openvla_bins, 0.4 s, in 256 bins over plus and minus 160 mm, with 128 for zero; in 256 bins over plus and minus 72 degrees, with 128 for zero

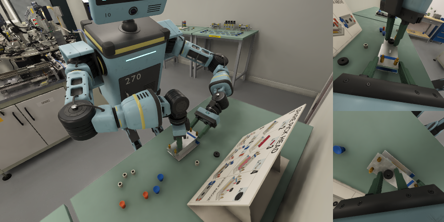R 54 133 668, 9 80 60, -6 -59 80, 32. L 133 99 726, -66 72 -23, -66 -40 63, 54. Base. Camera 1424, -9 -80 -60

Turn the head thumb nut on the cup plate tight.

128 128 128 136 198 180 0 128 128 128 128 128 128 102 128 128 128
